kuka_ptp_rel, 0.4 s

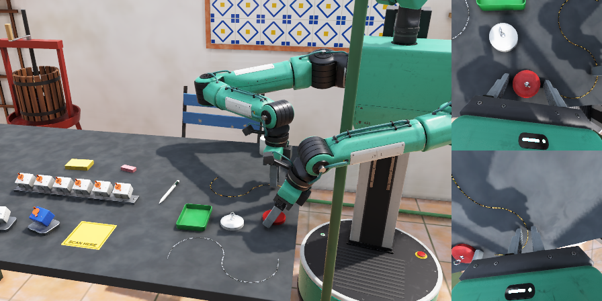R joints 72 64 -74 121 83 -94 144, 481 -305 20, -1 0 -100, -100 -3 1, 20. L joints 90 -12 -101 50 113 -59 143, 650 -261 17, -2 -45 -89, -100 5 0, 76. Torso joints 522. Camera 1555 -36 638, -84 -33 -43, -36 93 -1

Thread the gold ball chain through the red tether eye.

R: PTP_REL {A1 -0.31, A2 -0.03, A3 -0.17, A4 -0.10, A5 -0.34, A6 0.32, A7 -0.08}
L: PTP_REL {A1 -0.15, A2 -0.10, A3 -0.55, A4 -0.18, A5 0.39, A6 0.41, A7 -0.26}
SET_torso({t1 3.1})
